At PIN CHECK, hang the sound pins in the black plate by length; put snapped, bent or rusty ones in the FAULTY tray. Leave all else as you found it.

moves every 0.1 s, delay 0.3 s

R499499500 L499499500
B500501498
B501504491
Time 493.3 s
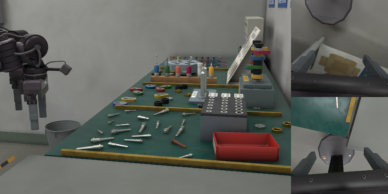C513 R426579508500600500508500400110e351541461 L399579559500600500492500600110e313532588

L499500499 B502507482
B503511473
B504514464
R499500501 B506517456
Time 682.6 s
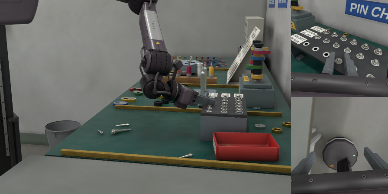C513 R381579451500600500401500487110e331540525 L558575551591531528529501404020e501491584

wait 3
L496494501500501505500
L491491502500502510500
L481491504499502514500
L471494506499502517509
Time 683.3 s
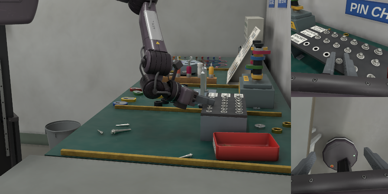C513 R381579451500600500401500487110e331540525 L558575551591531528529501404018e501491584

L464498508499502518500
L460502508499503518500
L459505508499503518500
L458508509499503518500
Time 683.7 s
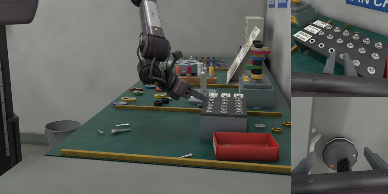C513 R381579451500600500401500487110e331540525 L548572553582552524525507403018e502483595

L458509509499504518500
L458509509498504518500
L459510509498504518500
L459512509498504518500
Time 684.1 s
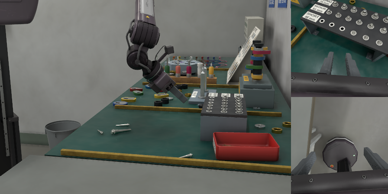C513 R381579451500600500401500487110e331540524 L533575556568571520518511402027e502479601

L459513508497505518500
L460513508497505518500
L460514508496505518500
L461515507496505517500
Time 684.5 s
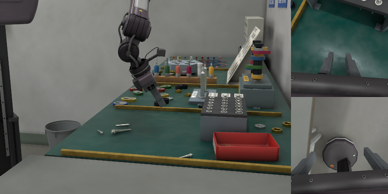C513 R381579451500600500401500487110e331540524 L515580560547587515509512401027e499474609

L465515507496505517500
L470515506495505517500
L480513505496504514500
L488510503497503511500
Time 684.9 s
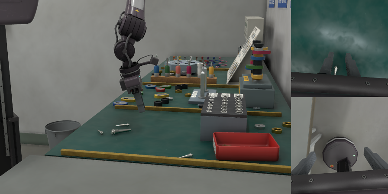C513 R381579451500600500401500487110e331540524 L498586563523597507498508400027e497470615

L494505501498502506500
L498501501499501502500
hold
hold
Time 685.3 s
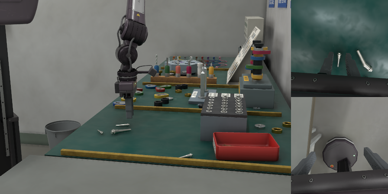C513 R381579451500600500401500487110e331540524 L489593565501600500491500400027e496468617

L499505500
L499511500
L499514500
L499513501
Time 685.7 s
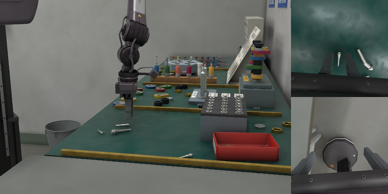C513 R381579451500600500401500487110e331540524 L489593565500600500490500401027e496469617

L498509501
L498506501
hold
hold
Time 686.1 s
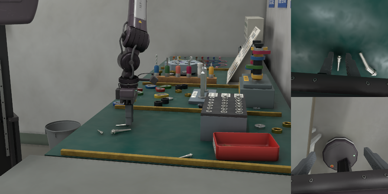C513 R381579451500600500401500487110e331540524 L489598565500600500490500400027e497472615

L499499499500499500473
hold
L499499500
hold
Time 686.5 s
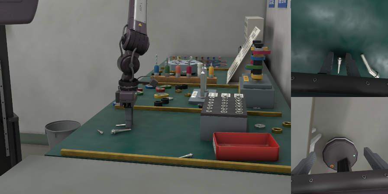C513 R381579451500600500401500487110e331540524 L488600566500600500490500400027e497473614

hold
hold
hold
hold
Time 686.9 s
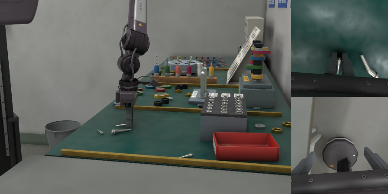C513 R381579451500600500401500487110e331540524 L489600565500600500491500400010e497473614

L501494500499501495500
L504488500498501490500
L511483500497501486500
L518479499497502484500
L525477498497502483500
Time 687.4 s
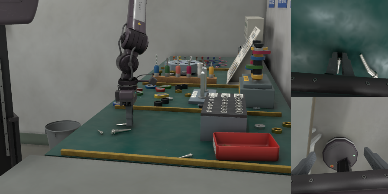C513 R381579451500600500401500487110e331540524 L490598565507600499490499401010e497471615

L531476497496502483500
L534477497496502483500
L535478498497501483500
L535479497497501482500e495493507
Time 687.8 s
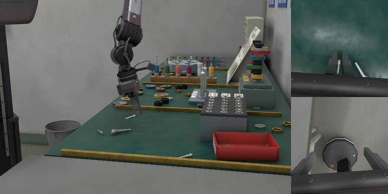C513 R381579451500600500401500487110e331540524 L501588564531595493487497401010e494465620

L534480497497502482500e496497506
L535481497497502482500
L536481497497502483500
L536482497497501483500
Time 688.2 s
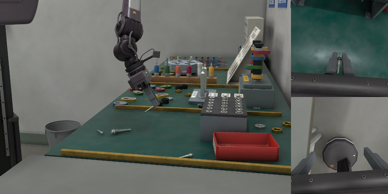C513 R381579451500600500401500487110e331540524 L517579563555583488483496401010e492461623

L536482497497501482500
L536483497497501482500
L536483498497501482500
L536484498498501482500
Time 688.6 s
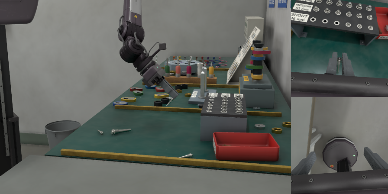C513 R381579451500600500401500487110e331540524 L534571561574565483480497402010e493462622

L536485497498501482500
L535488496497501482500
L531491497497501483500
L522496498498500485500
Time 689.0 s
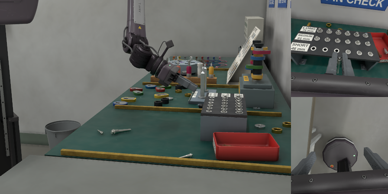C513 R381579451500600500401500487110e331540524 L548566560586546480478499402010e495467619

L512500499498500488500
L503501500499500493500
hold
hold
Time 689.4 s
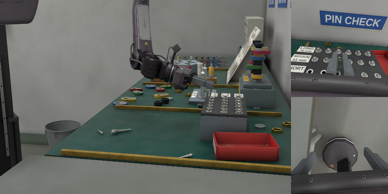C513 R381579451500600500401500487110e331540524 L561564559595522478477501403010e497481611

hold
L499502500
L499506500
L498509500
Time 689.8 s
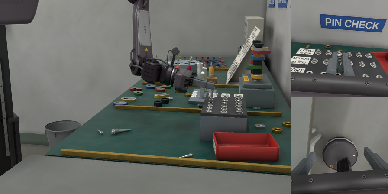C513 R381579451500600500401500487110e331540524 L561564559595520478477501403010e497482610

L497511500
L496511501
L496511501
L497511501
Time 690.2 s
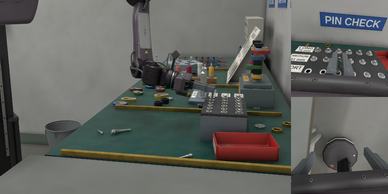C513 R381579451500600500401500487110e331540524 L561567559595520478477501403010e497485609

L497511501
L497509501
L497505500500500500510
L498502500500500500508
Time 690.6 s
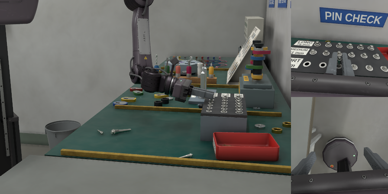C513 R381579451500600500401500487110e331540524 L561573559595520478477501403010e497489606

hold
hold
hold
hold
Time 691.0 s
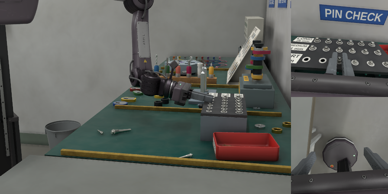C513 R381579451500600500401500487110e331540524 L560575559595520478477501403010e496491605

hold
hold
L496495500503500503500
L491491499507501507500
L481491497510502510500
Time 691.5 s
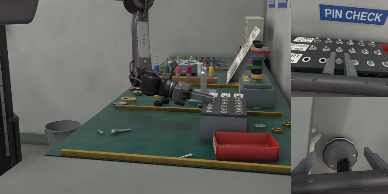C513 R381579451500600500401500487110e331540524 L560575559595520478477501403018e496491605

L471494495512502512504
L465496493512503513500
L462499493512504513500
L461502493512504513500
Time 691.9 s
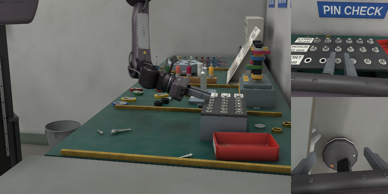C513 R381579451500600500401500487110e331540524 L555573558592534480475510404018e497480611

L461504492512504513500
L461504492512505513500
L460505493511506514500
L460506494511506514500
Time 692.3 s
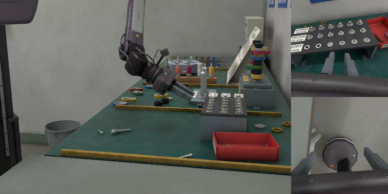C513 R381579451500600500401500487110e331540524 L540573556583552483468521408022e496473615

L460507494511506514500
L461507494510506514500
L461508493510506514500
L461508493510507514500
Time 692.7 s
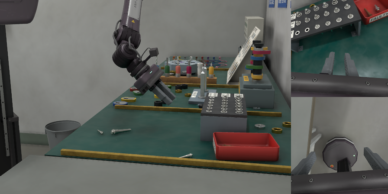C513 R381579451500600500401500487110e331540524 L521576552568573488453529416022e496468617

L461509494510507515500
L461510494509507515500
L461510494508507515500e507516477
L461510494508508515500e506515475
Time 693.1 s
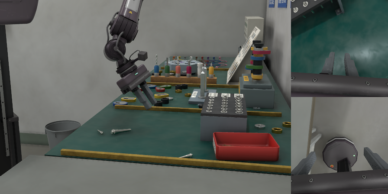C513 R381579451500600500401500487110e331540524 L506578549552585492441530425022e498472613

L462510493508508515500
L461511494507508515500
L462512494506508515500
L465513494506509516500
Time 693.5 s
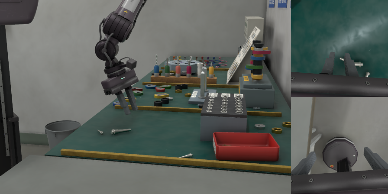C513 R381579451500600500401500487110e331540524 L488583546529596500424523439022e501481602

L469512495505509515500
L478511497504507513500
L487509498503505510500
L494504499501503506500
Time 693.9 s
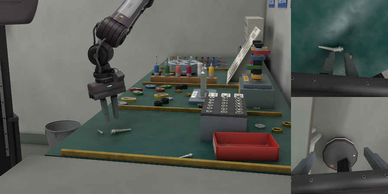C513 R381579451500600500401500487110e331540524 L474588543509599507415511449022e501486596

L497501500
hold
hold
L499505501
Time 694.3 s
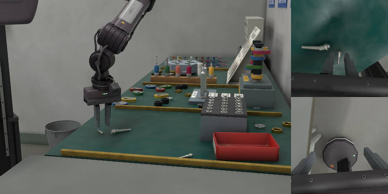C513 R381579450500600500401500487110e331540524 L467592542495599511410500457022e501488592

L499511501
L498514501
L498513502
L499509501
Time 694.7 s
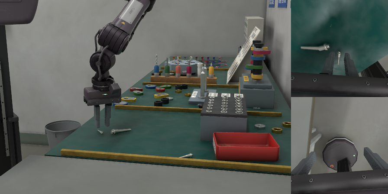C513 R381579451500600500401500487110e331540524 L467593542494599511410500457022e501489593

L499505501
L498503501
hold
hold
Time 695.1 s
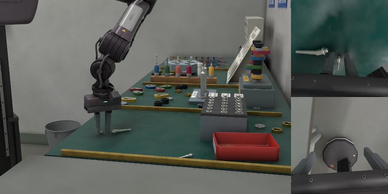C513 R381579451500600500401500487110e331540524 L467599543494599511410500457022e501491591

L499499500500500499478
hold
L499499501500500500500
hold
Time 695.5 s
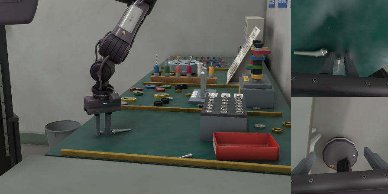C513 R381579451500600500401500487110e331540524 L467600543495599511410500457022e500492591

hold
hold
L499499500
hold
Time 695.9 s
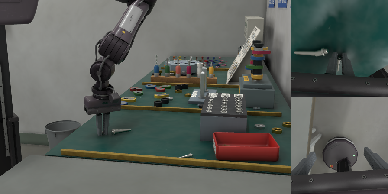C513 R381579451500600500401500487110e331540524 L467600543495599511410500457010e500492591

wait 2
L501495501497499497500
L505489502493497493500
L512485504491496490500
L520481506490496489500
L530479508489496489500
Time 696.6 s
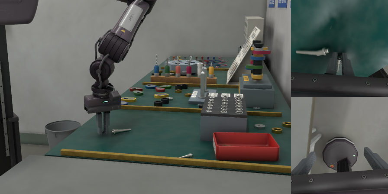C513 R381579450500600500401500487110e331540524 L468598543498600508410501456010e500491592

L538478510488497489500
L542478512488497489500
L542479512488496490500
L542480511487496490500
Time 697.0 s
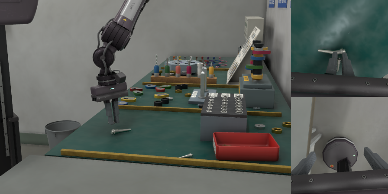C513 R381579451500600500401500487110e331540524 L479590546514599492414508450010e500481605

L543480510487496489500
L543481511487496489500e486476517
L543482511487497490500e487482514
L544483512487497490500
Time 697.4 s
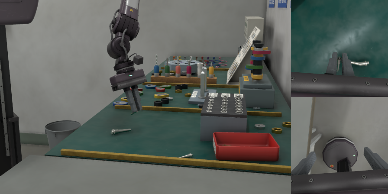C513 R381579451500600500401500487110e331540524 L499581551530592476419511443010e494464620

L544483512487497490500
L544484512487497490500
L544484512486497490500
L544485512486497491500
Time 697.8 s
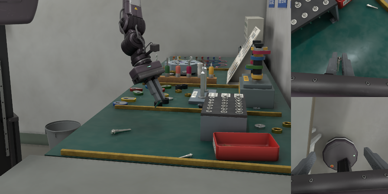C513 R381579451500600500401500487110e331540524 L519574556544581461423512437010e488455627

L544485512486497491500
L544486512487497491500
L543488512487498491500
L538491511486498491500
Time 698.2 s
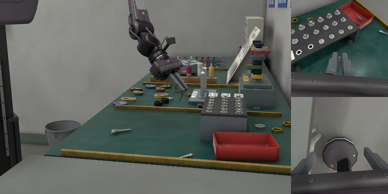C513 R381579451500600500401500487110e331540524 L539567561556564448428508431010e488454627

L531495509486498491500
L521498506488498492500
L512501503490498493500
L504501501494499496500
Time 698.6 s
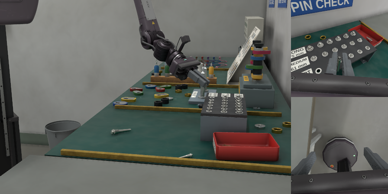C513 R381579451500600500401500487110e331540524 L559563566566542437431502428010e493463622

hold
L498498501
hold
hold
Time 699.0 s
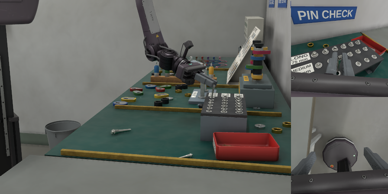C513 R381579451500600500401500487110e331540524 L563564567569531435432499427010e495471618

L499502500
L499506501
L498509501
L497511501
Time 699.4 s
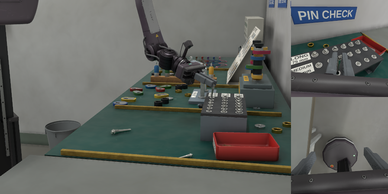C513 R381579451500600500401500487110e331540524 L563564567569531435432499427010e495471618

L497512502
L497511502
L497511501
L497511501
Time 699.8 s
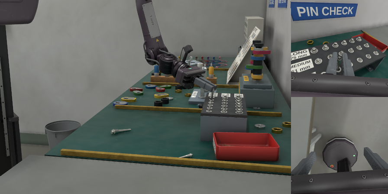C513 R381579451500600500401500487110e331540524 L562570568569532435432499427010e496476615

L498508501
L498505501500500499510
L498502501500500499508
L498500501
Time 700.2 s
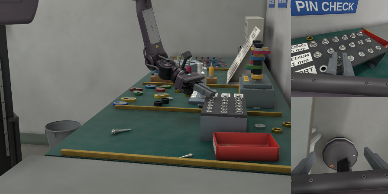C513 R381579451500600500401500487110e331540524 L562574568569531435432499427010e496480613

hold
hold
hold
hold
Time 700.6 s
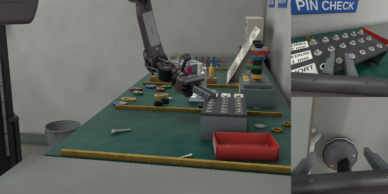C513 R381579451500600500401500487110e331540524 L562575568569531435432499427020e496482612

hold
L496495499500498505500
L492491498500496510500
L482490496500494513500
L473493492500492515516
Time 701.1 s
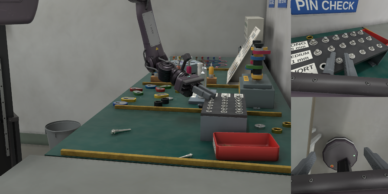C513 R381579451500600500401500487110e331540524 L561575568569532435432499427018e496482612

L468496490500491515500
L467499490500491515500
L467501490500491515500e491485514
L467502490500490515500e491487512
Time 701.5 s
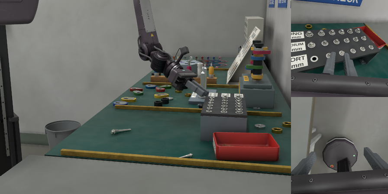C513 R381579451500600500401500487110e331540524 L551572565567548444444484419018e494466620

L467503490500489515500
L466504492501489514500
L467504491501488513500
L468505490501487513500
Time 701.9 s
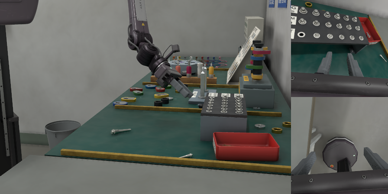C513 R381579451500600500401500487110e331540524 L539573561563561453460474412034e491462624

L467506490502487513500
L467506490502487512500
L467506491502486511500
L467506491502485511500
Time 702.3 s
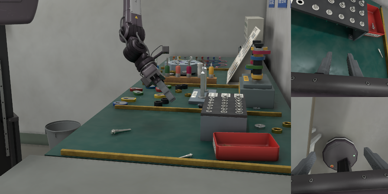C513 R381579451500600500401500487110e331540524 L524576557557574465483470406034e490460626

L467507491503485511500
L467507491504485510500
L468508491504485509500
L468508492504484508500
